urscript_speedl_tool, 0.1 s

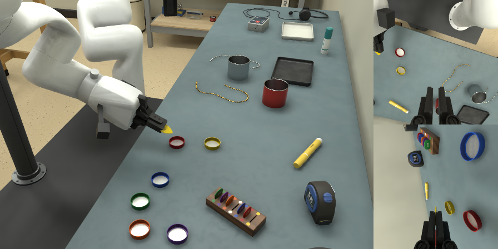R -78 459 649, 88 39 -28, -34 91 23, 1. L -42 252 839, 0 100 0, -2 0 100, 7. Camera 552, -1 58 81, 100 1 0

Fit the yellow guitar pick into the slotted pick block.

speedl(in_tool([0.095, -0.128, 0.132, -0.65, 0.12, 0.19]), a=5) # right
rq_move(255) # right
speedl(in_tool([0.000, 0.000, 0.000, 0.00, 0.00, 0.00]), a=5) # left
rq_move(230) # left
